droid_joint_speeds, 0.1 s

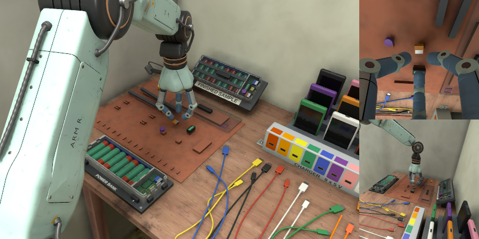R joints 27 30 82 0 59 44, 474 -271 50, -6 -7 -100, 32 -95 5, 26, tips 0 -21 147, 18 11 147, -18 11 147. Torso joints 150. Camera -254 -161 608, 78 -12 -62, -13 -99 4

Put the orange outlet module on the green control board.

[-0.01, 0.08, 0.06, 0.00, -0.14, 0.01, 0.81, 0.000, 0.000, 0.000, 0.000, 0.000, 0.000, 0.000, 0.000, 0.000, 0.000]
